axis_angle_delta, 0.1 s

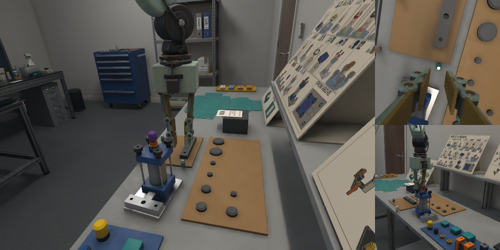R 721 240 920, -2 -1 -100, 97 -25 -1, 30. Camera 707 -368 1248, 6 91 -42, 99 -9 -5

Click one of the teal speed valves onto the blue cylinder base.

position: 0.1 0.2 -2.0; rotation: 0.25 -0.27 0.93 4.3
